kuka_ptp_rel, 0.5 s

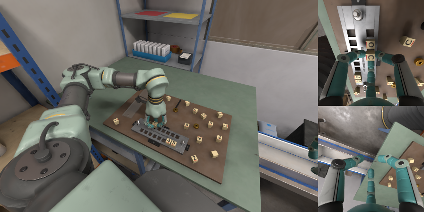R joints 107 43 -96 106 -114 113 112, 474 -213 1083, 0 0 -100, -5 100 0, 38, tips 0 -27 147, 23 14 147, -23 14 147. L joints 78 64 -80 127 -133 114 65, 382 300 959, 0 2 -100, 77 64 1, 19, tips 0 18 147, 18 -11 147, -11 -6 147. Torso joints 396. Base. Head 38 43. Camera 91 52 1435, 57 45 -69, 62 -79 0

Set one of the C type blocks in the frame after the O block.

R: GRIP(38.4)
L: PTP_REL {A1 -0.27, A2 0.26, A3 -0.24, A4 -0.17, A5 -0.04, A6 -0.56, A7 -1.11}
L: GRIP(3.6)
